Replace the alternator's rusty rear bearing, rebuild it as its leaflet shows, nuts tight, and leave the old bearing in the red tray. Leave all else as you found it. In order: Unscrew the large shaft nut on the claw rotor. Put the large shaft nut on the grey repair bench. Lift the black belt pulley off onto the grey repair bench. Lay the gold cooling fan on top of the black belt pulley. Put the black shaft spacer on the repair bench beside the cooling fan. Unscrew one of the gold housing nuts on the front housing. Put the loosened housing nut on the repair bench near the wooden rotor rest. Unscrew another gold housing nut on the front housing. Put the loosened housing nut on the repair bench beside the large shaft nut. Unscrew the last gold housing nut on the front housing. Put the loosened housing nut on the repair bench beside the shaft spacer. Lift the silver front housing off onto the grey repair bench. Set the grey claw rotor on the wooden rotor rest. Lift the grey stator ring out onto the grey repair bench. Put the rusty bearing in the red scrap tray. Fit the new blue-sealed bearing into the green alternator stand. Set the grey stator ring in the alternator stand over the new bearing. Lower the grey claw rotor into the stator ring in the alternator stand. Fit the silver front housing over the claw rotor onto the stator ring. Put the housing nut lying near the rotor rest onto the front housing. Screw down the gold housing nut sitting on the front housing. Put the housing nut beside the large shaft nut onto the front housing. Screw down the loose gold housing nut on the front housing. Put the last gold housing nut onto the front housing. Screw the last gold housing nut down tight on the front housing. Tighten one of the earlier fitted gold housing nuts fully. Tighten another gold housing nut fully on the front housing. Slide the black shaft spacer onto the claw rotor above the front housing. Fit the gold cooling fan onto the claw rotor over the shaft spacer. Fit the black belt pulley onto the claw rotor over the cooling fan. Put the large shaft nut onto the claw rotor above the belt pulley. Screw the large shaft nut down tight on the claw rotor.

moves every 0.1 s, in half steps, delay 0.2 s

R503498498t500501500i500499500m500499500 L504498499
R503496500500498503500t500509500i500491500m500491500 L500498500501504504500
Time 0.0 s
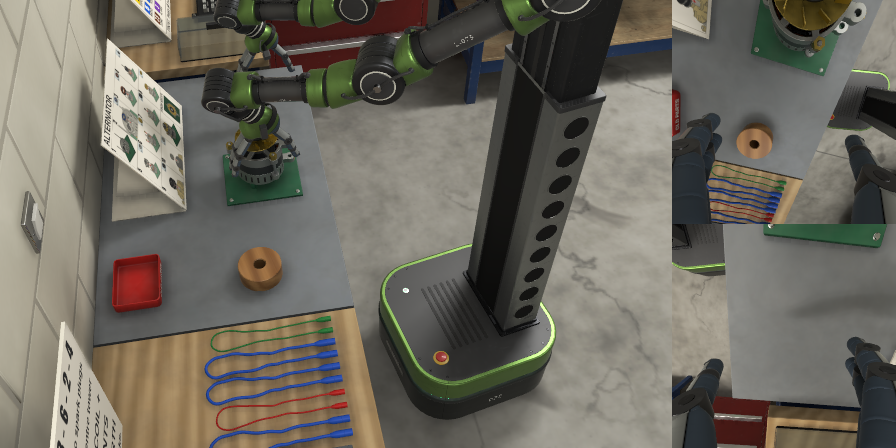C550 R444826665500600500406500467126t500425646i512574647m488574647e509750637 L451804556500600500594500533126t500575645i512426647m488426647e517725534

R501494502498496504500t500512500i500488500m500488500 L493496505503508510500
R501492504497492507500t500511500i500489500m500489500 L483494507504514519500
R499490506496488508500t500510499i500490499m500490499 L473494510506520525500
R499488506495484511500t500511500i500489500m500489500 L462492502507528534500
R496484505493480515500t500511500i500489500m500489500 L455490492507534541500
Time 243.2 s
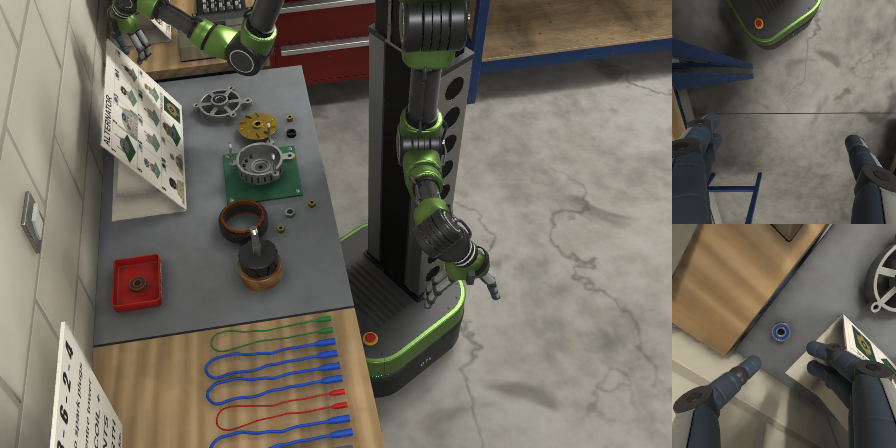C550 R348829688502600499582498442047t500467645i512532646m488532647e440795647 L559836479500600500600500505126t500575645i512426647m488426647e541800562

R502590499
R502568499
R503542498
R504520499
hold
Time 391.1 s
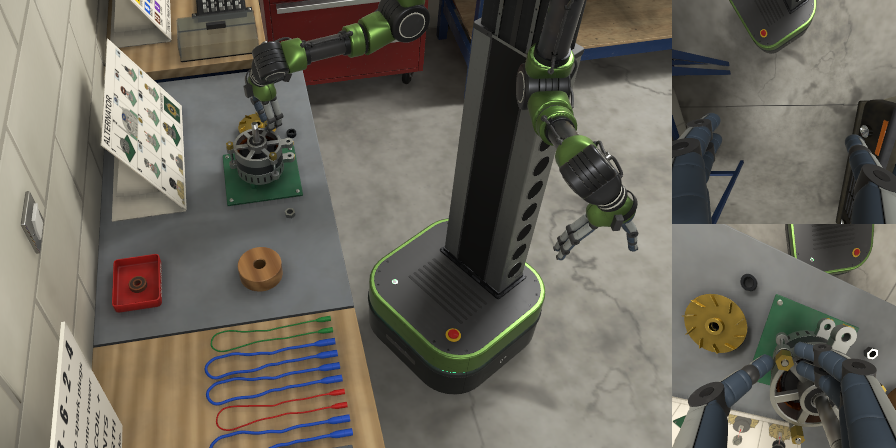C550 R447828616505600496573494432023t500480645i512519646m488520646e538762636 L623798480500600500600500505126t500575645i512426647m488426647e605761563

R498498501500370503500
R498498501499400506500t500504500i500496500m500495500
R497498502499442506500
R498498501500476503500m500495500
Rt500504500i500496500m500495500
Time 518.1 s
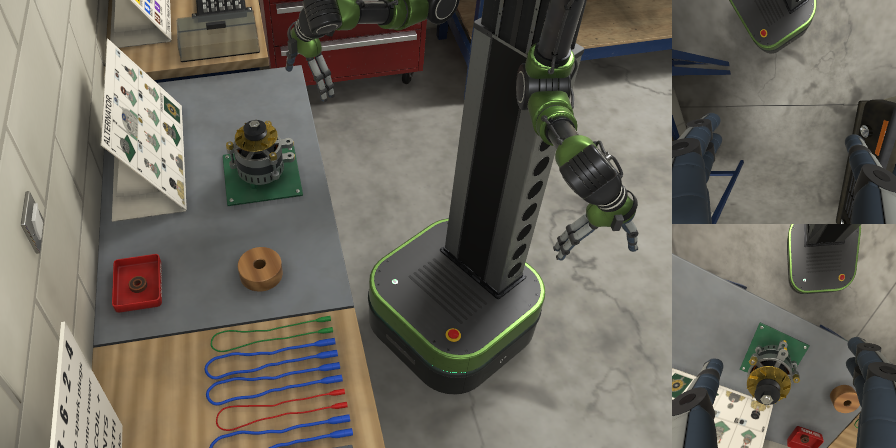C550 R476792613500600499565499424126t500425646i512574646m488574646e554760649 L623798480500600500600500505126t500575645i512426647m488426647e605761563

hold
hold
hold
hold
hold
hold
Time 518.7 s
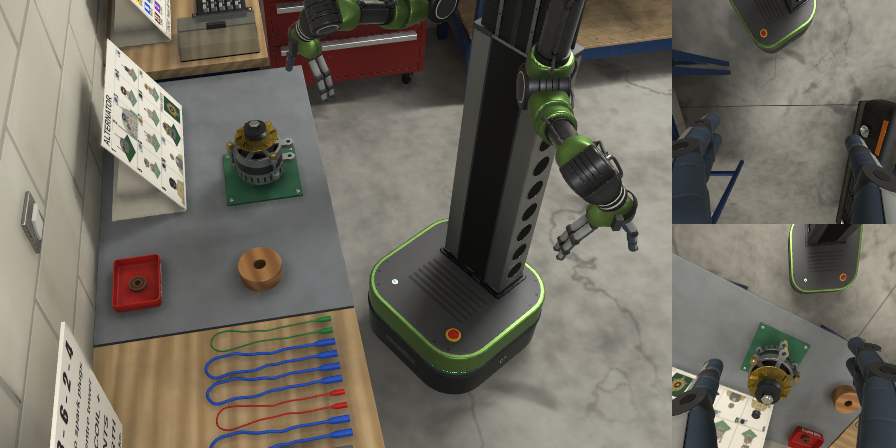C550 R476792613500600500565500424126t500425646i512574646m488574646e554760649 L623798480500600500600500505126t500575645i512426647m488426647e605761563

hold
hold
hold
hold
hold
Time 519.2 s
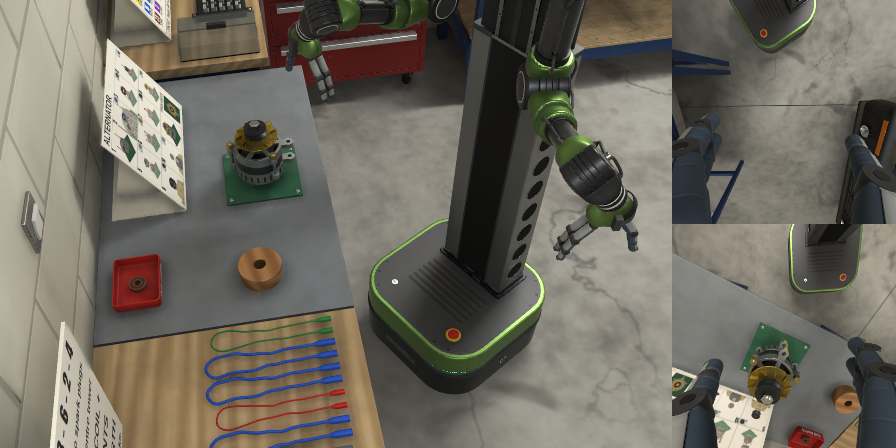C550 R476792613500600500565500424126t500425646i512574646m488574646e554760649 L623798480500600500600500505126t500575645i512426647m488426647e605761563

done
